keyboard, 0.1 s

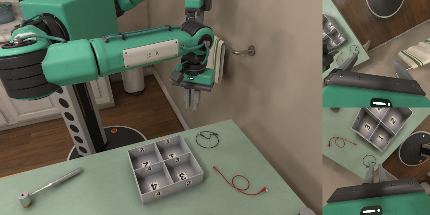R 74 409 526, 0 100 -1, -92 0 40, 14. L 104 268 743, 0 100 0, 37 0 93, 110. Camera 587, -3 62 78, 100 5 0

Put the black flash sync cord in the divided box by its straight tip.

R> d4 f6 w3 e8
